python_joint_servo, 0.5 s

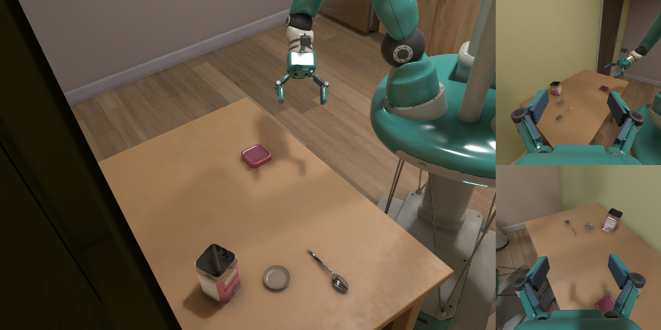R joints 72 -1 141 65 61 16, 310 -360 248, 76 42 -50, 55 -83 14, 96. L joints 12 8 133 78 69 33, 402 71 395, 26 -96 -7, -96 -25 -7, 96. Torso joints 512. Camera 1115 52 890, -58 -44 -68, -53 84 -10
right.servo_j([1.258, -0.022, 2.467, 1.128, 1.068, 0.272])
right.gripper.move(0.096)
left.servo_j([0.201, 0.136, 2.323, 1.365, 1.208, 0.569])
left.gripper.move(0.096)
torso.move(0.512)

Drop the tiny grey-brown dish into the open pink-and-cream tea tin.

right.servo_j([0.701, 0.141, 2.369, 1.298, 0.495, 0.627])
left.servo_j([0.201, 0.138, 2.321, 1.364, 1.209, 0.570])
